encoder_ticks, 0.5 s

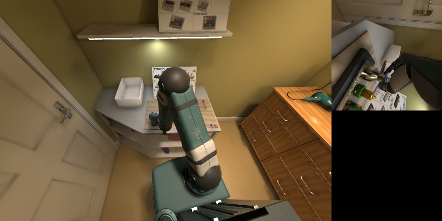R joints -16 39 137 -58 -66, 541 116 108, 72 -36 -59, 45 89 -1, 13, tips 15 27 124, 15 67 126, 7 43 74. Torso joints 655. Base. Head -12 52. Camera 14 157 821, 61 -13 -78, -21 -98 0
1861,2497,3610,1386,1293,13,15,27,124,15,67,126,7,43,74,655,0,0,2048,1910,2635

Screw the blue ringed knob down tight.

1863,2485,3608,1412,1309,7,15,31,125,15,62,126,7,43,74,655,0,0,2048,1910,2635
